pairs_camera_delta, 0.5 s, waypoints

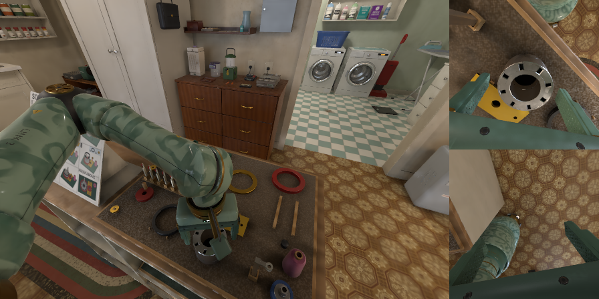R 447 174 161, 0 80 60, 91 25 -33, 110. L -32 198 387, 1 79 61, -100 6 -8, 94. Base. Camera 469, 0 -80 -60

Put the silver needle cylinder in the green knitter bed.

R: position x=+0 y=+0 z=+0 | L: position x=-3 y=+11 z=+14 | base forward=+0 left=+0 turn_left=+0.0
